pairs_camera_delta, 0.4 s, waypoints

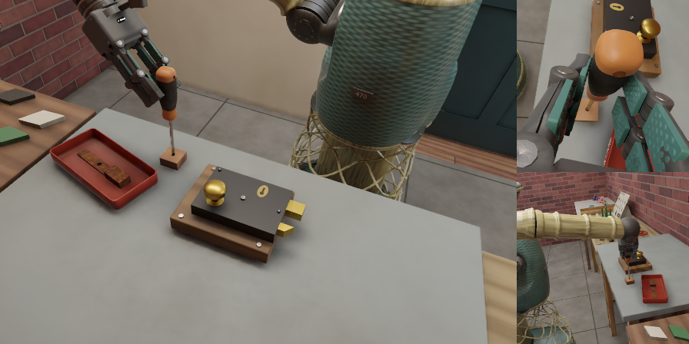R -176 -149 656, 55 79 25, -53 57 -63, 32. Camera 540, 8 -71 -70

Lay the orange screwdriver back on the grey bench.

position x=+16 y=-17 z=-29 rotation rx=+3.6 ry=-8.6 rz=+0.1 grip=-32
